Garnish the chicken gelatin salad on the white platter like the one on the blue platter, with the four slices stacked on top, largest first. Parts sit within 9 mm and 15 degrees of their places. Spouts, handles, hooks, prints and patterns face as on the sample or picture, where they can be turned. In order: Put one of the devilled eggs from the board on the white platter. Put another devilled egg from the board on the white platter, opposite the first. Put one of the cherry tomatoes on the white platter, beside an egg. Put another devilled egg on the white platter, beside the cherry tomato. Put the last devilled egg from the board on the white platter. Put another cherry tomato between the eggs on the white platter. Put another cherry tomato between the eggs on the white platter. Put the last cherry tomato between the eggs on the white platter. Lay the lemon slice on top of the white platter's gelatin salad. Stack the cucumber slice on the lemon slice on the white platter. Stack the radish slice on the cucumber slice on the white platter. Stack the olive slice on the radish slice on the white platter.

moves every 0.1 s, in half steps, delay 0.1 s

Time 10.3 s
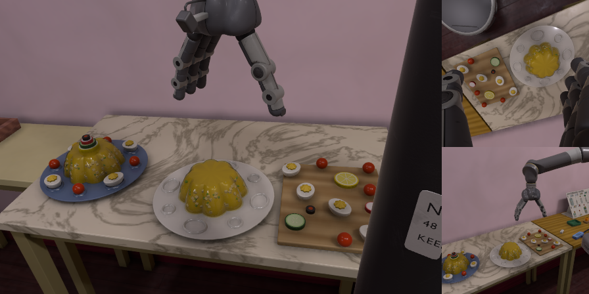C532 R498561388500600500420500560152t500408676i530590678m500590678r470590678e563474315

hold
R502500501
B500500501
B500500502
R503500499 B500500503
R504500500500502500500 B500500505
B501500506
R505500503 B501500506
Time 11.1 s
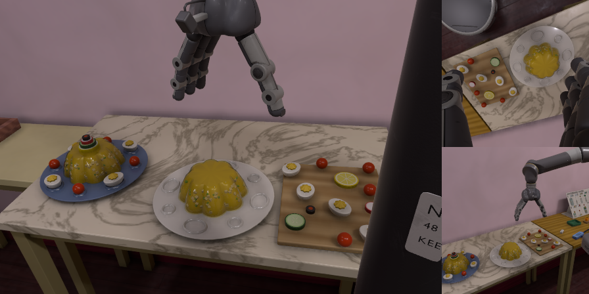C532 R497561387500600500420500560152t500408676i530590678m500590678r470590678e562474315

R509500505500502500500 B500500507
R511498504 B500500508
R511498504500502500500 B501500509
R513500505500504500500 B501500510
R514500508500504500500 B501500511
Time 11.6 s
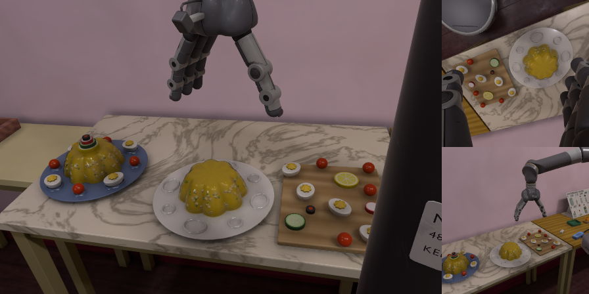C532 R496561387500600500419500559152t500408676i530590678m500590678r470590678e562474315

R515500506500504500500 B501500512
R517500507500504500500 B501500513
R520500509500506500500 B500500514
R522498510500506500500 B501500515
R522498510500506500500 B501500515
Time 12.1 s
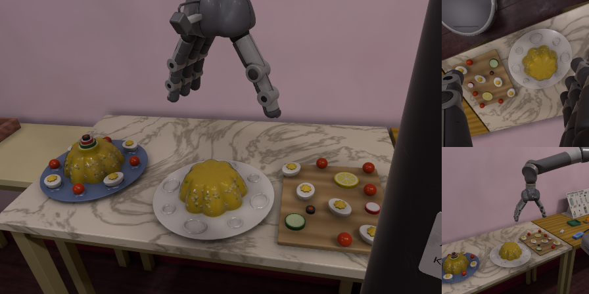C532 R495561386500600500419500559152t500408676i530590678m500590678r470590678e561474315

R523500512500506500500 B501500516
R526502512500506500500 B501500517
R526500512500506500500 B501500518
R527500513500506500500 B501500518
R527500513500506500500 B501500519
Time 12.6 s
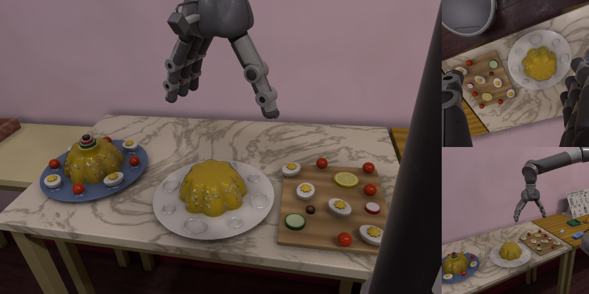C532 R495561386500600500419500558152t500408676i530590678m500590678r470590678e560473314

R529500514501508498500 B502500520
R531498515501508498500 B502500520
R533498516500508500500 B501500520
R533500516500508500500 B501500521
R533500516500508500500 B501500522
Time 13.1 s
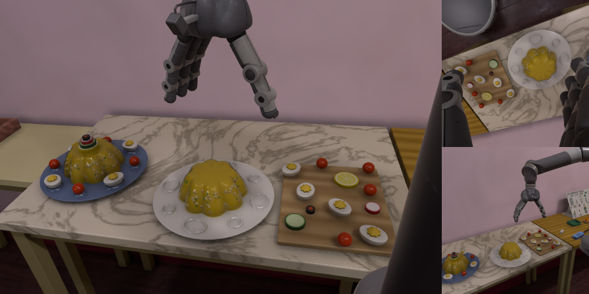C532 R494561386500600500419500558152t500408676i530590678m500590678r470590678e559472313

R533500516500508500500 B502500522
R534500516500508500500 B502500523
R536500517500508500500 B501500523
R536500517500508500500 B501500523
R536500517500510500500 B502500523
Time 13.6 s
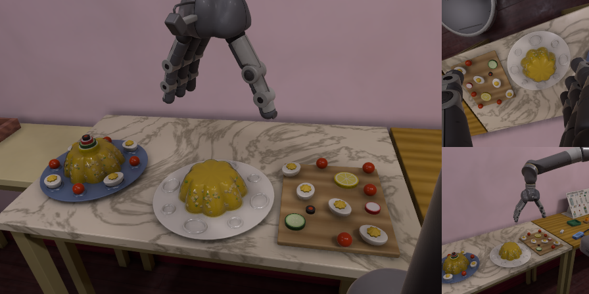C532 R494561385500600500418500557152t500408676i530590678m500590678r470590678e558472312

R538500518500510500500 B502500524
R538500518500510500500 B501500525
R538498518501510498500 B501500525
R538500518501508498500 B502500524
R540500519498510499500 B502500524
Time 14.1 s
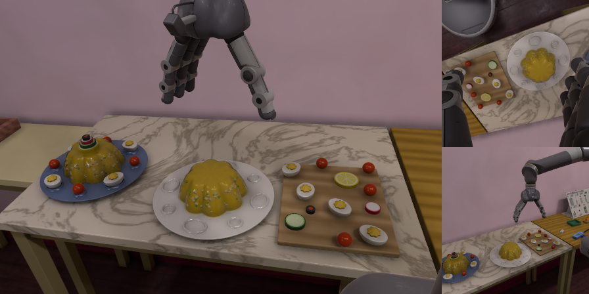C532 R493561385500600501418500557152t500408676i530590678m500590678r470590678e556471311

R541500520498510499500 B502500524
R538500518500510500500 B502500525
R538500518500510500500 B501500525
R540498519500510500500 B501500524
R540498519500510500500 B502500524
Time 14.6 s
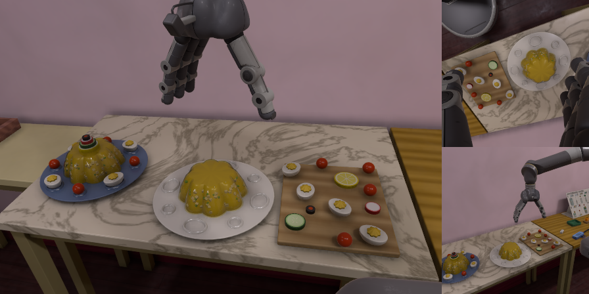C532 R493561385500600500418500557152t500408676i530590678m500590678r470590678e555471311

R540500519500510500500 B502500524
R540502519500508500500 B501500524
R538500518501508498500 B501500524
R538498518501510498500 B502500523
R537500520500510500500 B502500523
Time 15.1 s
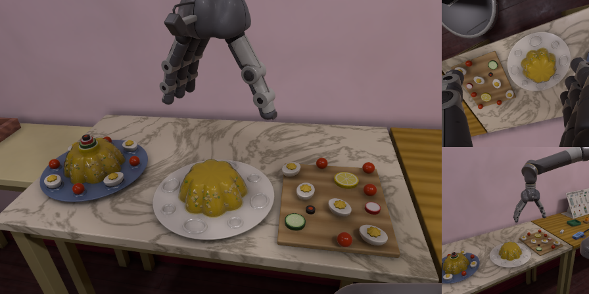C532 R494561385500600500418500557152t500408676i530590678m500590678r470590678e554470310

R537500520500510500500 B502500523
R538500518500510500500 B501500522
R536500517500508500500 B501500521
R536500517500508500500 B501500521
R536500517500508500500 B502500521
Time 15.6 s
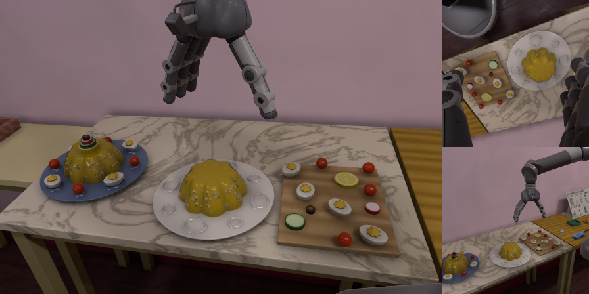C532 R494561385500600500418500557152t500408676i530590678m500590678r470590678e553470309

R534500516500508500500 B502500520
R533500516501508498500 B501500520
R533500516501508498500 B501500519
R531498515500508500500 B501500518
R530500516500508500500 B501500517
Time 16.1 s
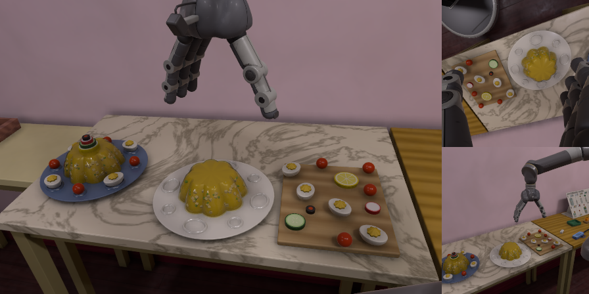C532 R495561386500600500418500557152t500408676i530590678m500590678r470590678e552470308

R529500514500508500500 B501500517
R527498513500508500500 B501500516
R527500513500506500500 B501500515
R526502514500506500500 B501500515
R525500513500506500500 B501500514
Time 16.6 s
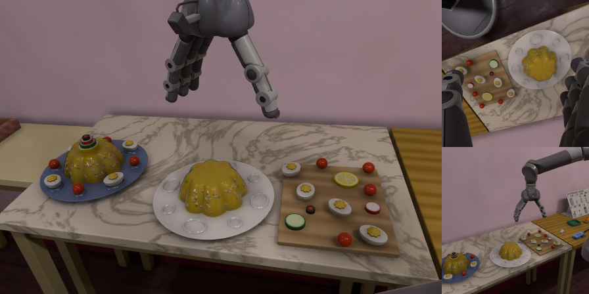C532 R495561386500600500419500558152t500408676i530590678m500590678r470590678e551469308

R524500511500506500500 B501500513
R522500510500506500500 B501500511
R522500510501506498500 B501500511
R519500511 B501500510
R518500510500504500500 B500500509
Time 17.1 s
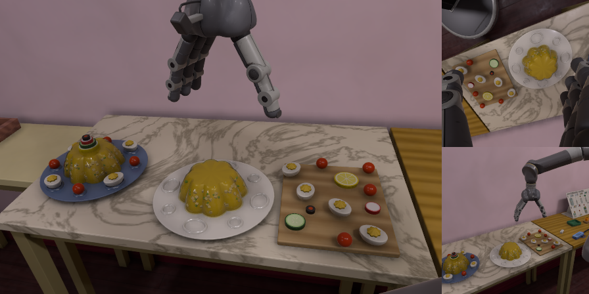C532 R496561387500600500419500559152t500408676i530590678m500590678r470590678e551469307

R516500509 B500500508
R515498506500504500500 B500500507
R512498507500504500500 B501500506
R511500506 B501500505
R511500506500502500500 B500500504
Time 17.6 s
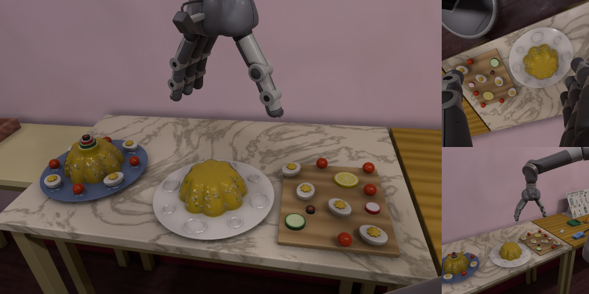C532 R497561387500600500419500559152t500408676i530590678m500590678r470590678e550469307

R509500505 B500500503
R508500502500502500500
R505500503 B500500501
R504500502500502500500
R502498501
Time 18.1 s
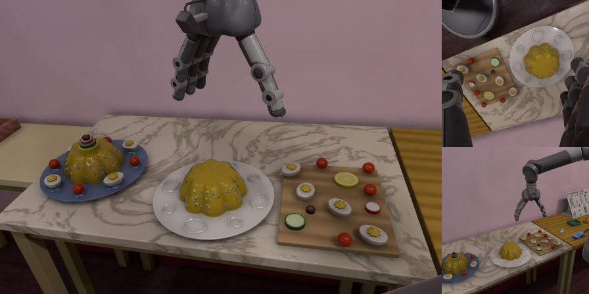C532 R498561388500600500420500560152t500408676i530590678m500590678r470590678e550469307

R504500502
hold
R500500500
hold
hold
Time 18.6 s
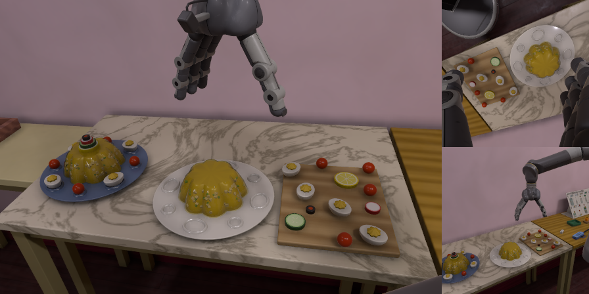C532 R498561388500600500420500560152t500408676i530590678m500590678r470590678e550469307

hold
hold
Ri500507497r500507497
Ri500517491r500517491
Ri500523487r500523487
Ri500522486r500522486
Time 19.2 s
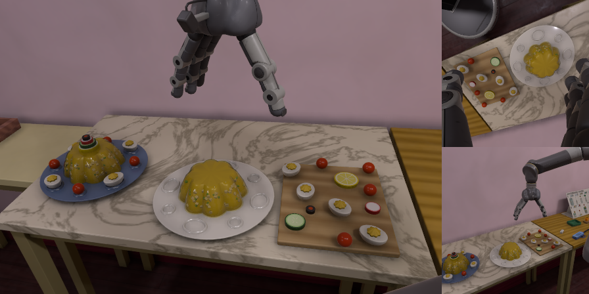C532 R498561388500600500420500560152t500408676i530604671m500590678r470604671e550469307

Ri500516489r500516489
Ri500511492r500511492
Ri500507495r500507495
Ri500505496r500505496
R504500500t500505500m500495500
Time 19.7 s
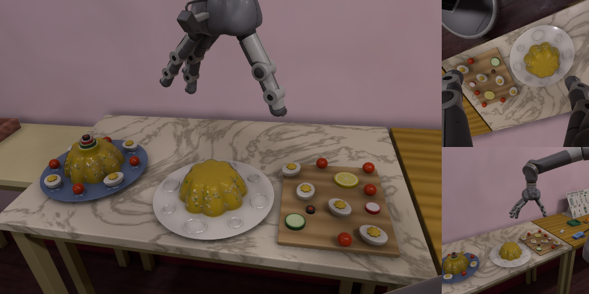C532 R498561388500600500420500560152t500407676i530623659m500590678r470623659e550469307

R519500503t500512500m500488500
R539502508502502501500i500501499r500501499
R561506513503504504500t500510499m500490499
R578512515503504504500t500508499m500490499
R583520516501504503500t500507500m500489500
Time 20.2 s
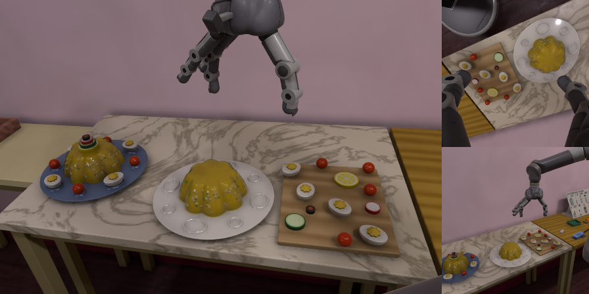C532 R511562391498600502421497562129t500422676i530624657m500574678r470624657e553468303

R582526517501504503500t500507500m500488500
R580532516504504502500t500507500m500487500
R578538515504504502500t500507500m500488500
R575544514504504502500t500508500m500488500
R572550514502504501500t500508499m500488500
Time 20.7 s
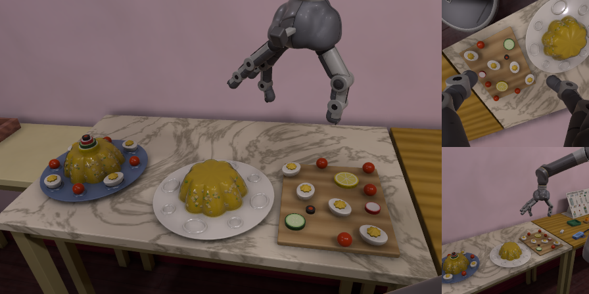C532 R533572395495600504424494565102t500431676i530624657m500556678r470624657e556468302

R566556513502504501500t500509500m500488500
R561562513t500509500m500495500
R558566511504502502500t500510500m500496500
R552570510t500510500m500498500
R545574509502502501500t500510500
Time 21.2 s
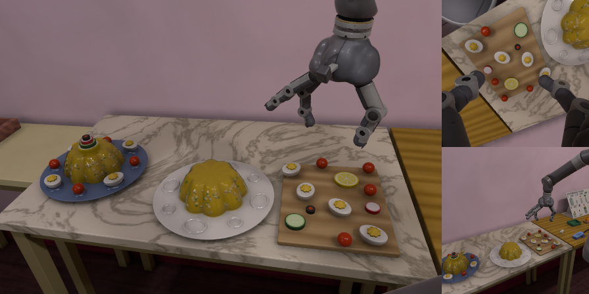C532 R550590399493600505426491566079t500444676i530624657m500546678r470624657e558469311

R539576508502504501500t500509500
R533578507t500503500i500499501m500492499r500499501
R529580505t500512499i500495505m500478496r500495505
R521584503503500499500t500503500i500500501m500496500r500500501
R514584503i500501499m500507501r500501499
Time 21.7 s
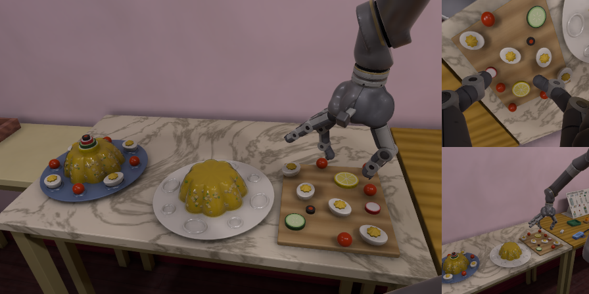C532 R558610400493600506427491568056t500454676i530623659m500533676r470623659e559473323

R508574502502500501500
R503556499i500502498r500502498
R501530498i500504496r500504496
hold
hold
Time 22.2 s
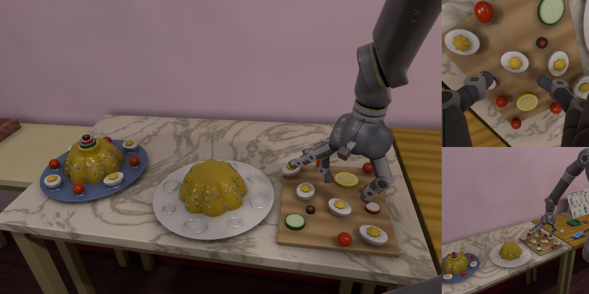C532 R560625401492599507427490568067t500454676i530622660m500544678r470622660e561479335

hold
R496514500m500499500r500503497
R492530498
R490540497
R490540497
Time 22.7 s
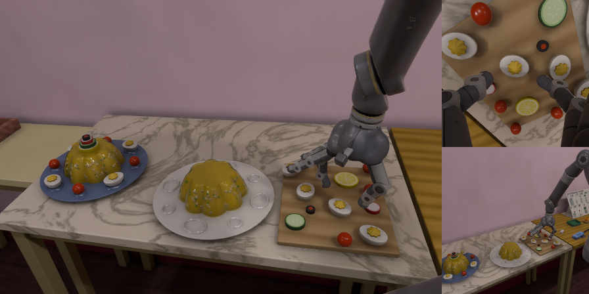C532 R558631400492599507427490567066t500454676i530622660m500544678r470621660e561481339

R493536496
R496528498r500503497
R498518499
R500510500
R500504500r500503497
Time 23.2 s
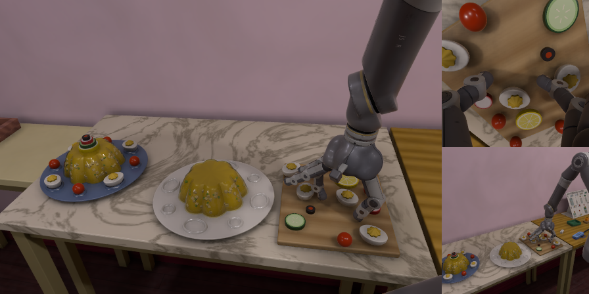C532 R557638400492599507427490568066t500454676i530622660m500544678r470620661e561484345

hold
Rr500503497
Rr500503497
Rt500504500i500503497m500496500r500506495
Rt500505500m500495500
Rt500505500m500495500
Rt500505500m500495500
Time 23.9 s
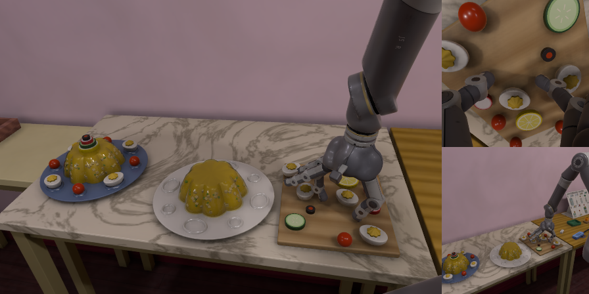C532 R557638400492599507427490568060t500457676i530621660m500540678r470623659e561484345

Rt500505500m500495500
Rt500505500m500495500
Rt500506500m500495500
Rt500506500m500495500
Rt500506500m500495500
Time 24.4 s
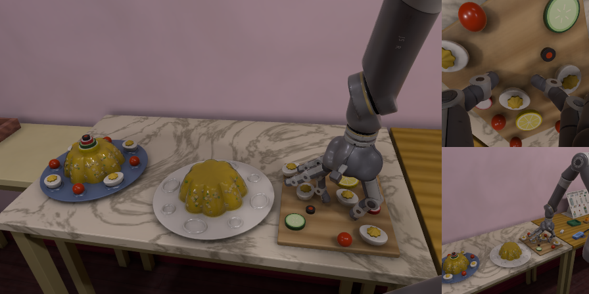C532 R557638400492599507427490568045t500464676i530621660m500533678r470624657e561484345

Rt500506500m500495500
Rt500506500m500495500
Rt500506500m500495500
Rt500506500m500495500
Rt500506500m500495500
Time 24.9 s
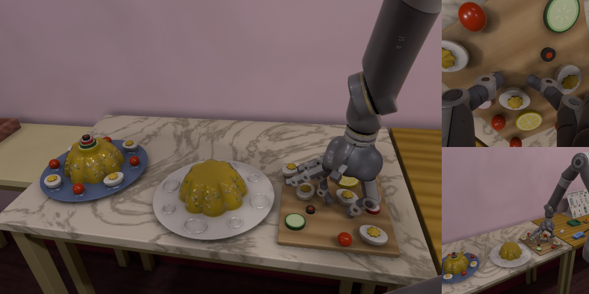C532 R557638400492599507427490568030t500472676i530621660m500525678r470624657e561484345

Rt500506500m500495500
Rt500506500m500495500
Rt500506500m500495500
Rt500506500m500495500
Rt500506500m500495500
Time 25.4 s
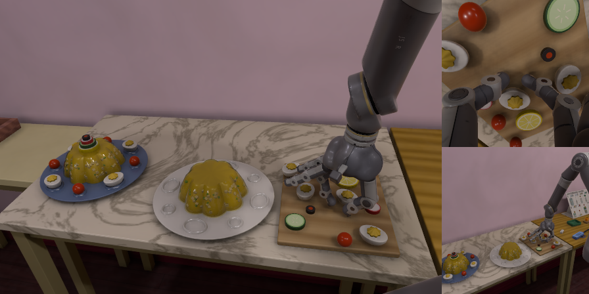C532 R557638400492599507427490568014t500481676i530621660m500518678r470624657e561484345

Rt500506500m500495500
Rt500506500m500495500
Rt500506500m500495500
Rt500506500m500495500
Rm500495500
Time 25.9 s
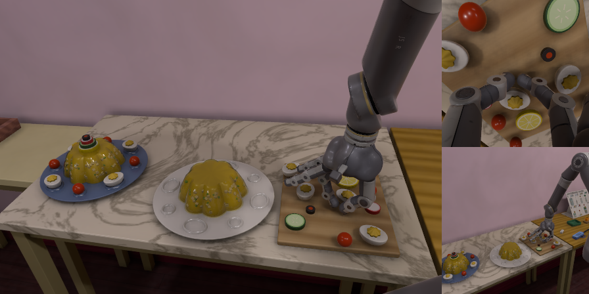C532 R557638400492599507427490568000t500489676i530621660m500511678r470624657e561484345

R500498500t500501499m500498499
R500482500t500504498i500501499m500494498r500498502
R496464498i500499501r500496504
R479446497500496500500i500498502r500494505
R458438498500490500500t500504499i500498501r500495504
